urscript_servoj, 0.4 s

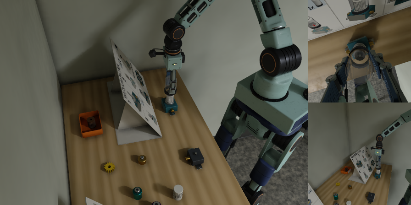R joints 103 39 63 122 -48 49 -165, 275 -319 139, 0 0 -100, -44 -90 0, 50. Torso joints 437. Camera 929 428 1001, -43 -57 -70, -80 60 1
servoj([1.7981, 0.6845, 1.0916, 2.1238, -0.8410, 0.8553, -2.8721])
rq_move(163)
set_torso([0.437])

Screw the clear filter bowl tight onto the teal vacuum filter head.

servoj([1.7024, 0.7572, 0.9636, 2.1369, -0.9580, 0.7634, -2.7835])
rq_move(181)
